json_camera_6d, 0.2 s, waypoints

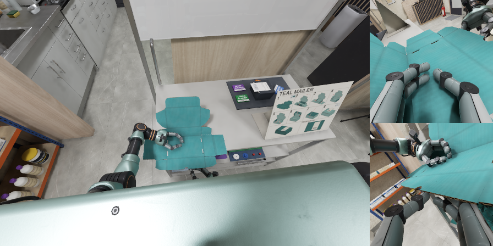R 43 253 732, -79 -45 41, 59 -39 71, 5, tips 0 -11 146, 12 11 147, -12 10 147. L -28 116 781, 91 30 28, -28 95 -14, 5, tips 0 11 145, 12 -10 147, -12 -10 146. Base. Head -7 60. Camera 755, 0 -50 -87
{"right": {"position": [0.043, 0.253, 0.732], "rotation": [0.158, -0.802, -0.577, 0.588, -0.393, 0.707], "gripper": 0.005, "thumb": [0.000, -0.011, 0.146], "index": [0.012, 0.011, 0.147], "middle": [-0.012, 0.010, 0.147]}, "left": {"position": [-0.028, 0.116, 0.781], "rotation": [0.304, -0.048, -0.952, -0.276, 0.952, -0.136], "gripper": 0.005, "thumb": [0.000, 0.011, 0.145], "index": [0.012, -0.010, 0.147], "middle": [-0.012, -0.010, 0.146]}, "base": [0.000, 0.000, 0.000], "head": [-0.121, 1.052]}

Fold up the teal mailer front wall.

{"right": {"position": [0.041, 0.235, 0.709], "rotation": [0.141, -0.819, -0.556, 0.634, -0.357, 0.687], "gripper": 0.004, "thumb": [0.000, -0.012, 0.145], "index": [0.012, 0.010, 0.146], "middle": [-0.012, 0.011, 0.147]}, "left": {"position": [-0.029, 0.122, 0.787], "rotation": [0.318, -0.057, -0.946, -0.278, 0.949, -0.151], "gripper": 0.004, "thumb": [0.000, 0.012, 0.146], "index": [0.012, -0.010, 0.146], "middle": [-0.012, -0.010, 0.147]}, "base": [0.000, 0.000, 0.000], "head": [-0.121, 1.052]}
